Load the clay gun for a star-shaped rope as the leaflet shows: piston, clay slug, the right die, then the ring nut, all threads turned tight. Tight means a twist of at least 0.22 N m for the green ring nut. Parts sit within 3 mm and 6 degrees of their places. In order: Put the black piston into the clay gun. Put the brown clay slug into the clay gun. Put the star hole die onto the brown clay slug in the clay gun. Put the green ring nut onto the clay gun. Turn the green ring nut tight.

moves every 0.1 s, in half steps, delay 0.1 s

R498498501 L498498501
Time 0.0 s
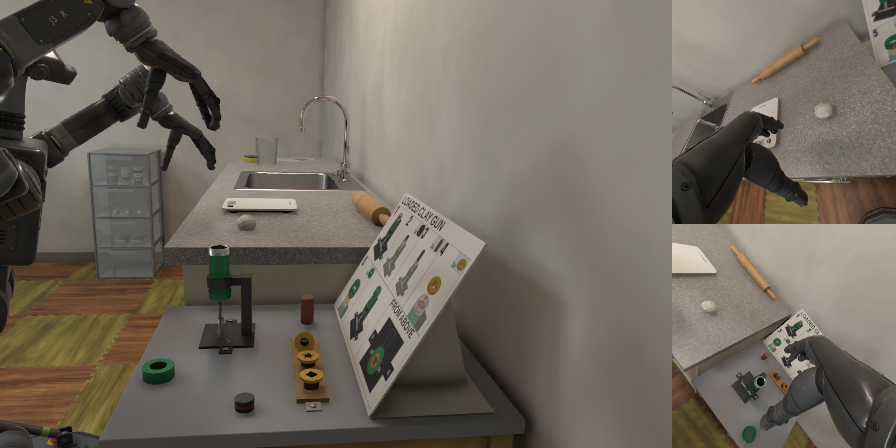C514 R431513474500600500588500548096t515488623i521606624m504606625r487607622l472604602e375508407 L408544566500600500412500452096t515512623i521394624m504394625r487393622l472396602e346505623

Re488492501
Re466476503
R497496503e448462508
Re442456514
Re441456518
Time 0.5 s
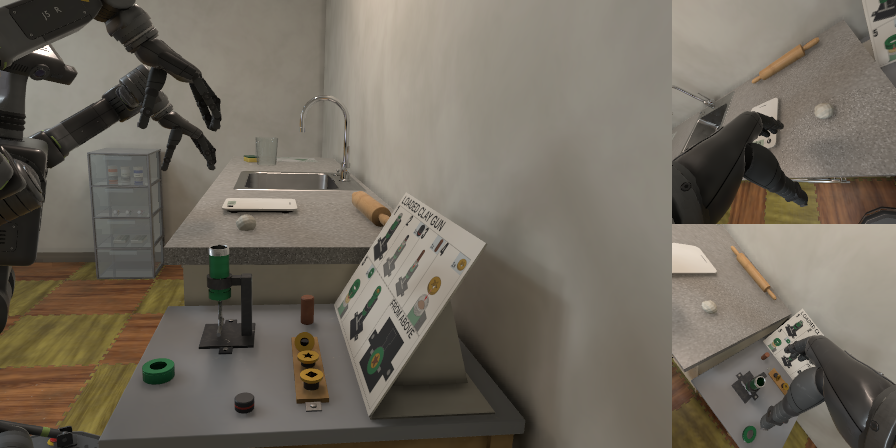C514 R431513474500600500588500548096t515488623i521606624m504606625r487607622l472604602e366501408 L408543566500600500412500452096t515512623i521394624m504394625r487393622l472396602e346505623

Re442456522
R498498501e443454528
Re458466522
hold
hold
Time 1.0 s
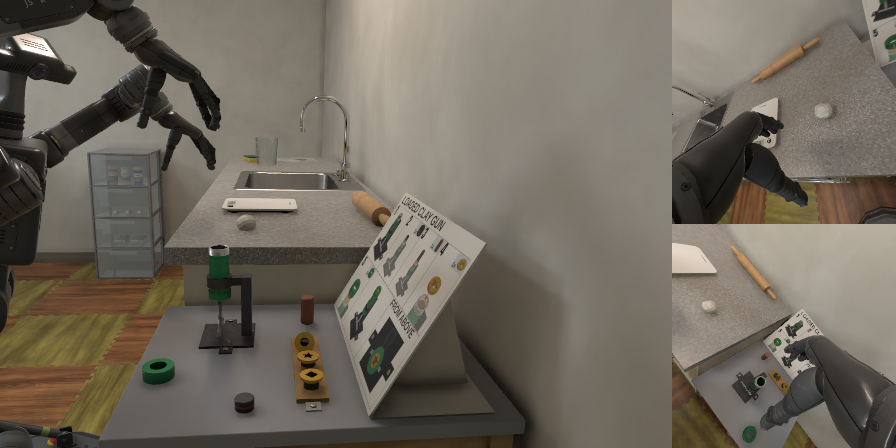C514 R431513474500600500588500548096t515488623i521606624m504606625r487607622l472604602e355492414 L408543566500600500412500452096t515512623i521394624m504394625r487393622l472396602e346505623

hold
hold
Ri501500500r500495501
Rm501500500r500472499l501485506 L497498503
Ri502500500m502500500r501440477l505454502
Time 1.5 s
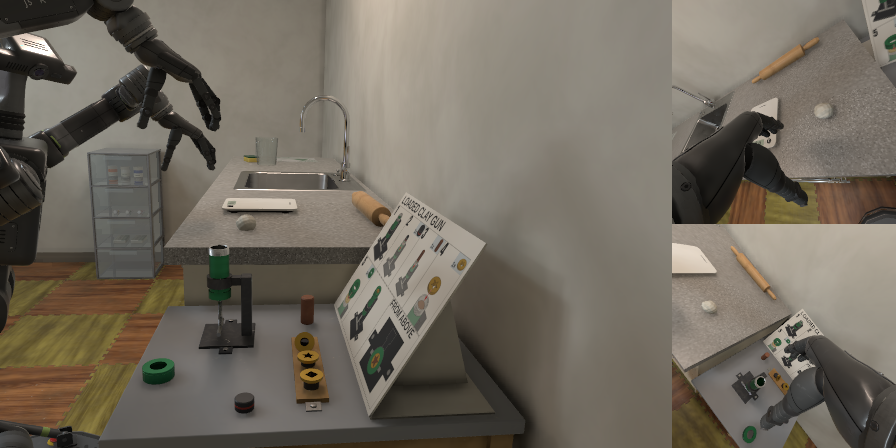C514 R431513474500600500588500548096t515488623i522605624m504606625r487599623l472602604e355492413 L408544566500600500412500452096t515512623i521394624m504394625r487393622l472396602e346505623

Rr502440452l507436478
Rr504464447l506451454
Rl504479458
Rl501499479
Rl500502494
